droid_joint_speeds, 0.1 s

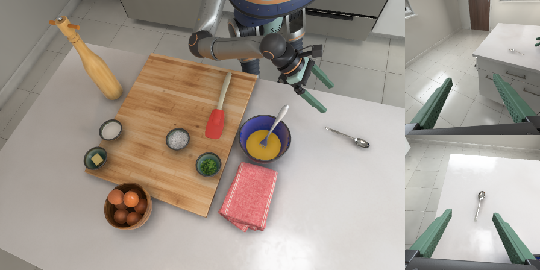R joints 50 44 -33 98 -111 69 -8, 584 -192 1055, 57 49 -66, 66 -75 1, 80. L joints -33 61 101 144 -72 87 18, 290 347 1244, 86 -22 -46, -25 -97 -1, 80. Torso joints 385. Camera 890 -621 1775, -45 7 -89, 41 90 -14

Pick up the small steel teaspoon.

[0.33, -0.60, -0.44, -0.77, -0.59, 0.15, 0.41, 0.00, 0.00, 0.00, 0.01, 0.00, 0.00, 0.00, 0.01, 0.00, 0.000]
